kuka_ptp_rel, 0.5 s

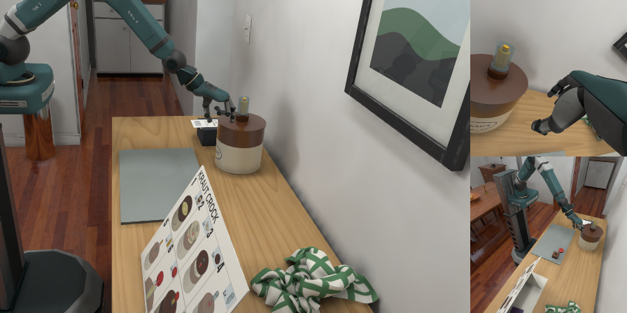R joints 15 39 99 -5 12, 703 -144 230, 21 7 -97, 90 -40 16, 39, tips 15 9 124, 15 84 125, 7 43 74. Torso joints 743. Base. Camera 463 -1438 775, 20 87 -46, 98 -18 8

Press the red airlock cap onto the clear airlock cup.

PTP_REL {A1 3.28, A2 2.90, A3 3.81, A4 -5.77, A5 -21.21}
GRIP(39.5)
